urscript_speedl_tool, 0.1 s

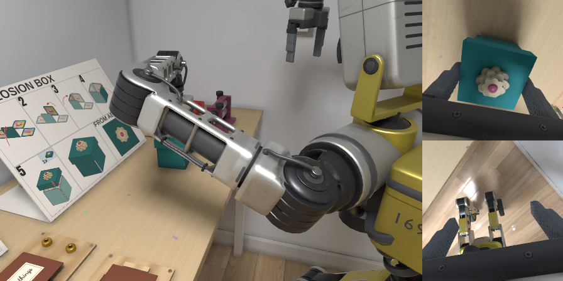R 257 170 874, 0 100 0, 78 0 62, 110. L -107 382 790, 0 100 0, 98 0 -18, 87. Base. Camera 462, 0 45 90, 100 0 0

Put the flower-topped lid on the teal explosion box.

speedl(in_tool([0.000, 0.000, 0.000, 0.00, 0.00, 0.00]), a=5) # right
rq_move(0) # right
speedl(in_tool([0.000, -0.001, 0.028, 0.00, 0.00, 0.00]), a=5) # left
rq_move(62) # left
set_base([0.000, 0.000, 0.00])
